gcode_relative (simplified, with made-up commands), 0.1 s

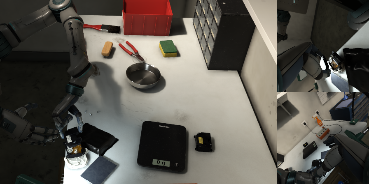R 460 -105 263, 32 84 -43, 86 -45 -23, 93, tips 15 -10 122, 21 103 119, 4 105 123, -13 105 119, -28 101 98. L 471 22 84, 54 -39 -75, 76 60 23, 25, tips 15 -14 122, 15 -76 123, 7 -32 70, -8 -28 65, -17 -31 56. Camera 937 -813 1141, -20 72 -67, 94 34 8

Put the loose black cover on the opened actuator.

T2 G91 G1 X-0.8 Y-0.9 Z-6.5 A0.1 B-0.8 C0.0 S9.8
